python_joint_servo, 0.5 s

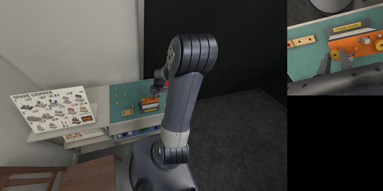R joints 10 29 103 1 48 165, 436 -58 133, 0 0 -100, -6 100 0, 24. Torso joints 514. Base. Head -13 52. Camera 14 151 733, 60 -15 -79, -23 -97 1
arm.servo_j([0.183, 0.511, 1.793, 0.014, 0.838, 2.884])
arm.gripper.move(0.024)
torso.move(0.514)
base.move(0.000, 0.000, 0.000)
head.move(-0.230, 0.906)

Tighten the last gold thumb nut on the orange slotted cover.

arm.servo_j([0.181, 0.509, 1.793, 0.012, 0.839, 2.858])
arm.gripper.move(0.039)
